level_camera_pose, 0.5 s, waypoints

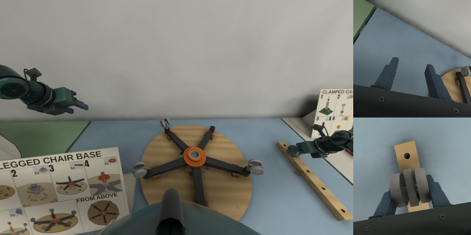R 618 529 358, -1 92 40, 100 1 2, 47. L -396 275 384, -2 79 61, 96 -15 22, 48. Base. Camera 582, 0 64 77, 100 0 0
R655632339499592540600501502047 L401569346498579561596485522048 B500500500

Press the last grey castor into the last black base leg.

R654625340499592540600500501037
